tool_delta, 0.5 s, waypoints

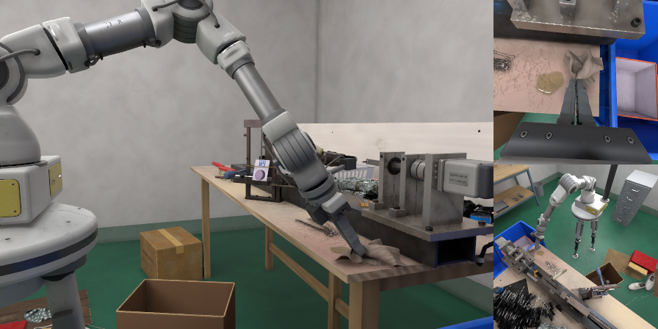R 221 248 701, 55 82 17, 30 0 -95, 3. Camera 1023, 0 11 99, 100 1 0

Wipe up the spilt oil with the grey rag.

R498501505500500500498
